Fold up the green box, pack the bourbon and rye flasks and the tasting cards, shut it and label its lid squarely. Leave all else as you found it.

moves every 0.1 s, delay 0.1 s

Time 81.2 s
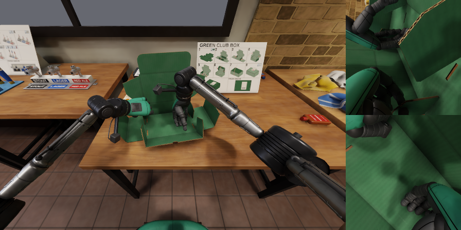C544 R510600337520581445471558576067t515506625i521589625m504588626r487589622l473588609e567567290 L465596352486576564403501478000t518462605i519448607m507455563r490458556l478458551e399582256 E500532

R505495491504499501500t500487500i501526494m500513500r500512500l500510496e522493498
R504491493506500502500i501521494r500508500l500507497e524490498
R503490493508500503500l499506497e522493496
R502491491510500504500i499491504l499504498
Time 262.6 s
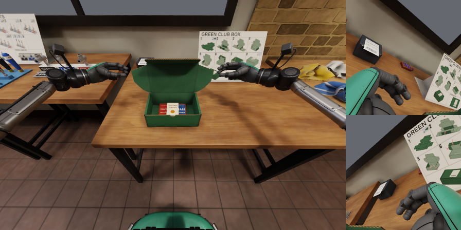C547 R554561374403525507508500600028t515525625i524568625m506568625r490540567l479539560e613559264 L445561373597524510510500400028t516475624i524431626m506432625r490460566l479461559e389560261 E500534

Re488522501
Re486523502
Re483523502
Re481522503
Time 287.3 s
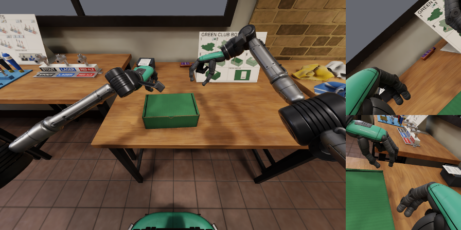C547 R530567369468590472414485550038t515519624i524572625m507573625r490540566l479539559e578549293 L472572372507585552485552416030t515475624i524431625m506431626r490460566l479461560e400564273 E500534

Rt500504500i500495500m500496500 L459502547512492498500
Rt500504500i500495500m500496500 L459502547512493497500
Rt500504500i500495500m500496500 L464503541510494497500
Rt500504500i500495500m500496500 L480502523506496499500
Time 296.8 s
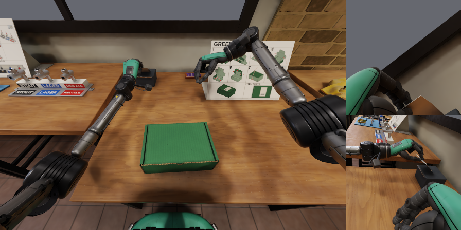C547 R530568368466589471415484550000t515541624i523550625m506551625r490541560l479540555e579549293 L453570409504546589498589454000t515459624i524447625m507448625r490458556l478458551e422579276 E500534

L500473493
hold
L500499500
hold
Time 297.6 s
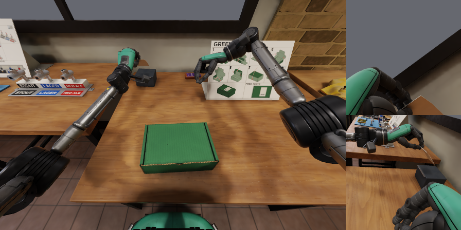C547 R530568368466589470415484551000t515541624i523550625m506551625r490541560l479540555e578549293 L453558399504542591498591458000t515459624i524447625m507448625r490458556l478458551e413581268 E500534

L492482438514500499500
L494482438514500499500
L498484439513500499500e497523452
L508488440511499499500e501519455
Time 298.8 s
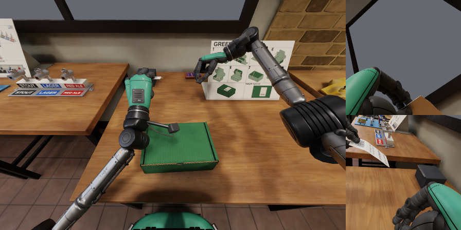C547 R530568368466589471415484550000t515541624i523550625m506551625r490541560l479540555e579549293 L486555345500528596500596472000t515459624i524447625m507448625r490458556l478458551e432603240 E500534

L557516493490499500500e527496528
L535510495494500500500e513494523
L512504498
L500501500499501500500t500492497i499505498m499505498r500499500
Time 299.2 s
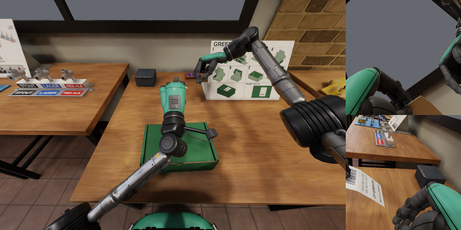C547 R530568368466589471415484550000t515541624i523550625m506551625r490541560l479540555e578549293 L505562343499538592501592462000t515459624i524447625m507448625r490458556l478458551e439602248 E500534

L499499500
hold
B499500500
B493498501
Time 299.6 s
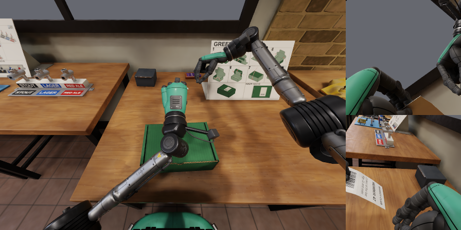C547 R530567368466589471415484550000t515541624i523550625m506551625r490541560l479540555e579549293 L505562343499539592500592461000t515459624i524447625m507448625r490457556l478458551e439602248 E500534

B480496503
B466493505
B454491507
B445489508
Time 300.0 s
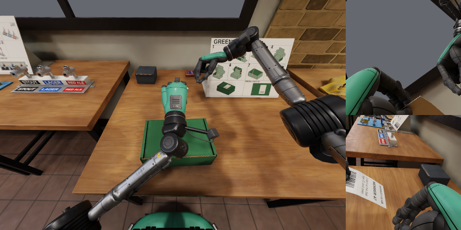C547 R530568368466589470415485550000t515541624i523550625m506551625r490541560l479540555e579549290 L505562343500539592500592461000t515459624i524447625m507448625r490457556l478458551e440602244 E500534

B441488508
B442488508
B446489508
B452490507
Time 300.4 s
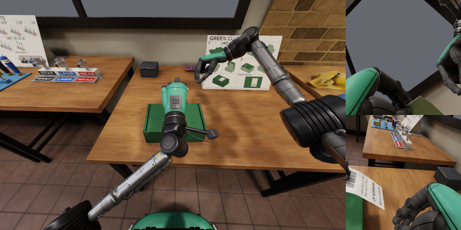C547 R530567368466589471415484550000t515541624i523550625m506551625r490541560l479540555e579549291 L505561343499539592500592461000t515459624i524447625m507448625r490457556l478458551e439602246 E500534

B463492505
B476495504
hold
hold
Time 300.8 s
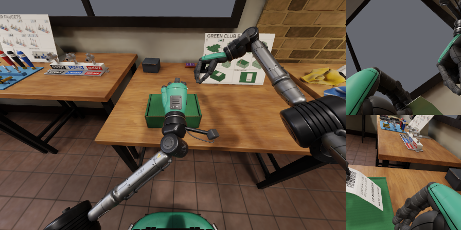C547 R530567369466589471415484550000t515541624i523550625m506551625r490541560l479540555e578549294 L505561343499538592500592462000t515459624i524447625m507448625r490457556l478458551e439602249 E500534

hold
hold
hold
hold
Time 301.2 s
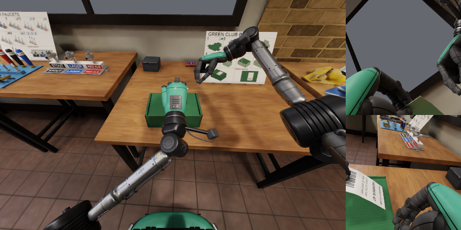C547 R530568368466589470415484551000t515541624i523550625m506551625r490541560l479540555e579549293 L505562343499539592500592461000t515459624i524447625m507448625r490457556l478458551e439602248 E500534

hold
hold
hold
hold
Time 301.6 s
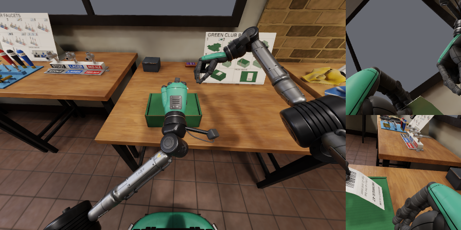C547 R530568368466589470415484551000t515541624i523550625m506551625r490541560l479540555e579549293 L505562343499539592500592461000t515459624i524447625m507448625r490457556l478458551e439602248 E500534

R509499498500503500500 L501510500e494499502
R516499497500505500500 L502520500e492499500
R513500498500504500500 L502523499e493500496
L502522497e495501493
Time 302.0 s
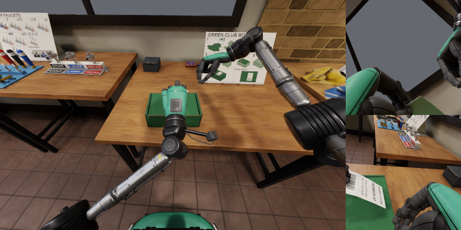C547 R534567368465589472417484554000t515541624i523550625m506551625r490541560l479540555e583551291 L505567343499539592500592461000t515459624i524447625m507448625r490457556l478458551e436602248 E500534

L500522497e495502493
L499521497e496502494
L500512498
L500504499
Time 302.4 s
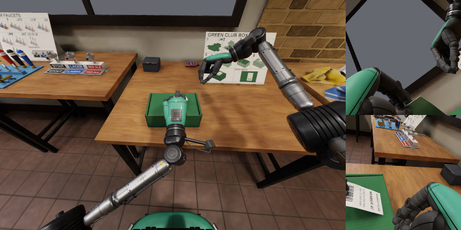C547 R534567368465589472418484555000t515541624i523550625m506551625r490541560l479540555e583551291 L506576342499539592500592461000t515459624i524447625m507448625r490457556l478458551e435602245 E500534

hold
hold
R483504496503497497500
R467508491505493493500 L500499500500499500500
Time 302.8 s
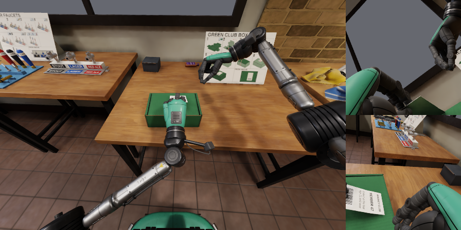C547 R534567368465590473418484554000t515541624i523550625m506551625r490541560l479540555e582552291 L506576342499539592500592461000t515459624i524447625m507448625r490457556l478458551e434602245 E500534

R459510488506491492500
R460511488506492492500 L500500501500499500500
R460511489506492492500 L500504500
R462511489506492492500 L500508499
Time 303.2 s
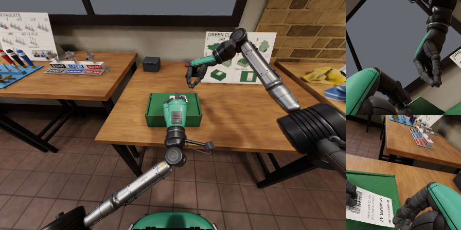C547 R517572363479595477410490543000t515541624i523550625m506551625r490541560l479540555e577554292 L506576342498539592501592461000t515459624i524447625m507448625r490457556l478458551e435603245 E500534

R470513491505494494500 L500511498
R480516495503496497500 L500510499
R489517498502498499500 L500506499
R494517499
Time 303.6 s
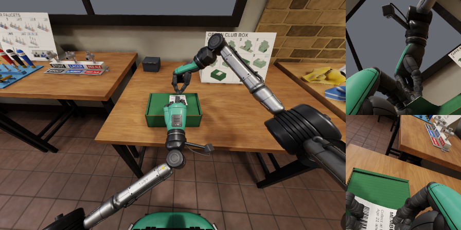C547 R507578360488598482406495535000t515541624i523550625m506551625r490541560l479540555e573556293 L506580342498539592501592461000t515459624i524447625m507448625r490457556l478458551e435603244 E500534

R498511499
hold
hold
hold
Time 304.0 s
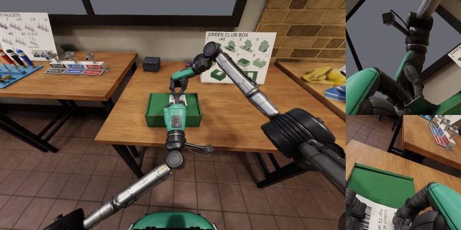C547 R505582360488598482406495534000t515541624i523550625m506551625r490541560l479540555e572558292 L505581341498539592501592461000t515459624i524447625m507448625r490457556l478458551e435603244 E500534

hold
R500503500
R500505500
R500504500
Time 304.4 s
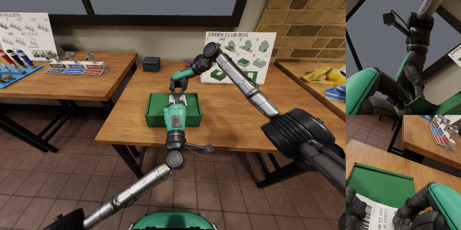C547 R505583360488598482406495535000t515541624i523550625m506551625r490541560l479540555e572559292 L505581341498539592501592461000t515459624i524447625m507448625r490457556l478458551e435603244 E500534

hold
hold
hold
R500502500
R500503500
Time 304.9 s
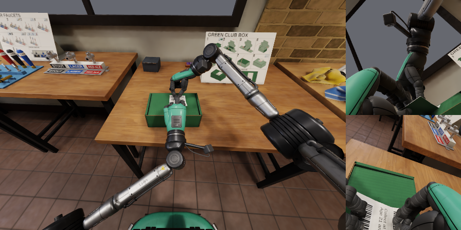C547 R505584360488598483406495535000t515541624i523550625m506550624r490541560l479540555e572559292 L505581341498539592501592461000t515459624i524448625m507448625r490457556l478458551e435603244 E500534

hold
hold
hold
R501504502
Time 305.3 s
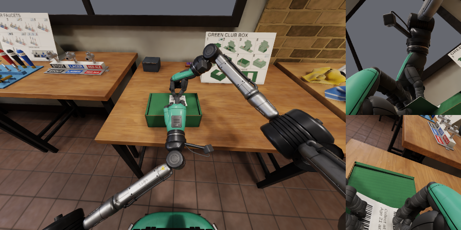C547 R505584360488598483406494534000t515541624i523550625m506550624r490541560l479540555e572559292 L505581341498539592501592461000t515459624i524448625m507448625r490457556l478458551e435603244 E500534

R501505506
R501506510
R501507511t501506498i499497499
R501507511t501511497i499495499m500499500
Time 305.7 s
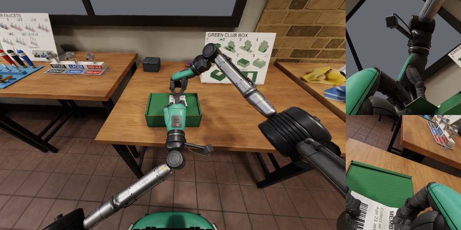C547 R505584363488598483406494534000t516541624i523550625m506548623r490541560l479540555e569557294 L505581342498539592501592461000t515459624i524448625m507448625r490457556l478458551e435603244 E500534

R501508511t500512496i499494498m500498500r500501498l500500498
R501508509r500501497
Rl500501498
R501508503t499510496m500499500r499501498l500501498
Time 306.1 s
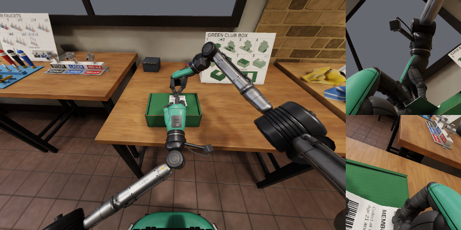C547 R505584366488598483406494534000t517543624i525551626m506547623r490542558l478541553e567555295 L505581342498539592501592461000t515459624i524448625m507448625r490457556l478458551e435603244 E500534

hold
Rr500501498
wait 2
L500497502497500500500t500496499i499502499m499503499
L500495504494500500500t500501500i500501500m500501500
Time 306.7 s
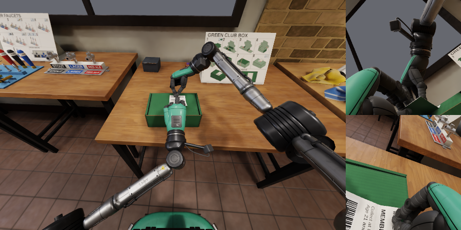C547 R505584366488598483406494534000t517544623i525551626m506547622r490543556l478541551e567555295 L505580342498540592500592460000t515459624i524448625m507448625r490457556l478458551e435603244 E500534

L500495504492500499500i500499500m500499500e504499505
Rt499509496 L500495505492500500500t500502500i500498500m500498500e502497509
Ri498494497 L500495505493500500500t500502500i500497500m500497500e501497510
R500509501t499508496m499500500 L500496505492500500500t500503500i500496500m500497500e502497510
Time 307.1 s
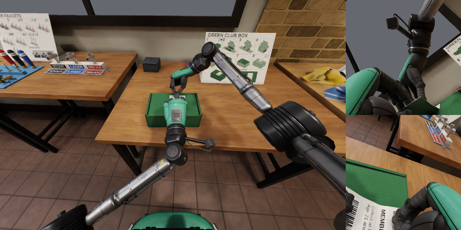C547 R505584367488598483406494534000t517544623i525551626m506547622r490543556l478541551e567555295 L506578343498550587501587450001t515461624i524446625m506446626r490457556l478458551e436602248 E500534

Ri498495498 L500498506486500500500t500510500i500491500m500490500r500500503l500501503e505496514
L500500508480500500500t500514500i500490501m500489500r500501504e506492523
Rt499508497m500500501 L500502508477500500500t500514500r500502507l501502506e504487530
L500502508477500500500t500510500i500496500e503483534
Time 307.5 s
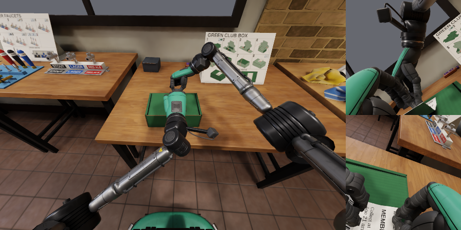C547 R505584367488598483406494534000t516544622i525551626m505547622r490543556l478541551e567555295 L505579345498570571501571430025t515475624i524435626m507435625r490459561l478460555e438599257 E500534

Rt499507497 L500502508477500499500r500499503l500500503e503480535
Ri499495498 L500503508476500500500i500499500r500500502l500500502e503478535
L500503509476500500500t499500500r500500502l500500502e504475534
Ri499496498m500501501 L500503507478500500500t500498500r500501502e507479526
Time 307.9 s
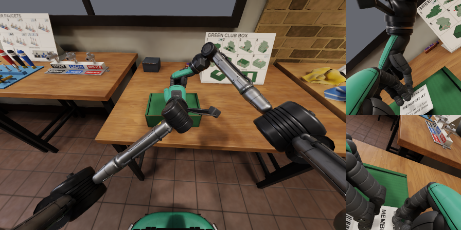C547 R505584367488598483406494534000t516544622i525551625m505546622r490543556l478541551e567555295 L505580347499588547502547412031t515479624i524434625m507434626r490459564l478460558e439592268 E500534

L500502498485500500500t500497501e506490512
Ri498496499 L500501488t499496501
R501509501i498496499 L500499482t499498500
Rt498506497 L501498478501500499500t499500500
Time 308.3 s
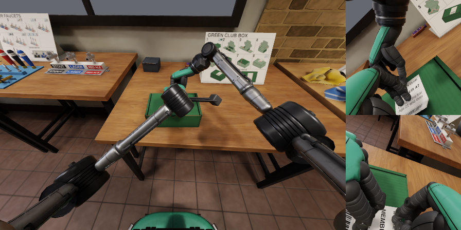C547 R505585367488598483406494534000t517544622i525551626m505547621r490543556l478541551e567555295 L505581343499595531502531405026t515475625i524434625m507434626r490460566l478461559e440588273 E500534

R501508501t498507497 L501499476504500500500t500498500
Rt499507497i498495498 L501498476506500500500
L500498485504500500500
R501509501t499508498i498494498 L500500495
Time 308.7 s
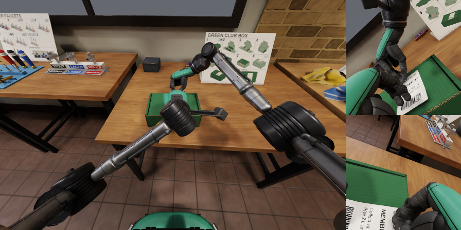C547 R505585367488598483406494534000t517544622i525551626m505547621r490543556l478541551e566555295 L506580334499593537502537407024t515473625i524434625m507434626r490460566l478461559e439590270 E500534

hold
Rm500500502
Rm500500501
Rt500508497i497493497m501499501
L500501503
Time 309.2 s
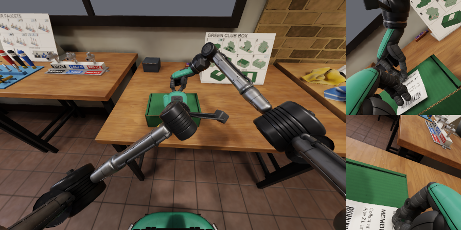C547 R505585367488598483406494534000t517545623i525551626m505546622r490543556l478541551e566555295 L506580333499593537502537407024t515473625i524434625m507434626r490460566l478461559e438591270 E500534

L500502504
L500502504
hold
hold
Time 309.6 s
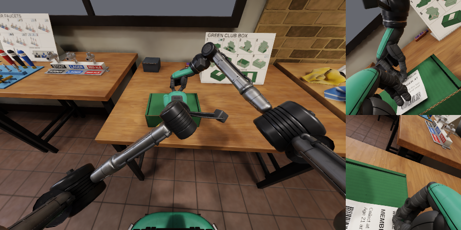C547 R505584367488598483406494534000t517545623i524552626m506546622r490543556l478541551e566555295 L506581334499593537502537407024t515473625i524434625m507434626r490460566l478461559e438591270 E500534

Rt499508497m500501501
Ri498494498 L500501497501500500500
Rt498507497m499501501 L499503480507500500500
L498507464513501500500e477509482
Rt499508497i498493497m500500501 L496518471517504499500e463507477
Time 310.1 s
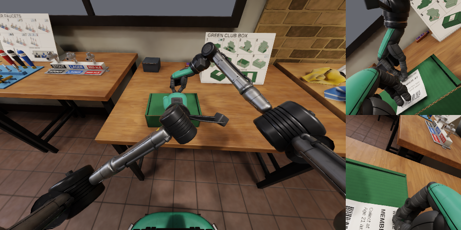C547 R505585367488598483406494534000t517545623i524552626m505547622r490543556l478541551e566555295 L506581328499590544502544410024t515473625i524434625m507434626r490460566l478461559e433593265 E500534

L494530487519508499500e454503474
L494537499519510499500e453498474
L494537504517509499500e460494479
Ri498492497 L496527510511506499500
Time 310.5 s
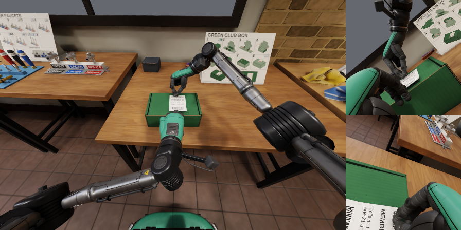C547 R505584367488598483406494534000t517545623i524552626m506546622r490543556l478541551e567555295 L504593324506574567493567426024t515473625i524434625m507434626r490460566l478461559e415593255 E500534

L498515514504503499500
L500506511
L499502505500500500500
hold
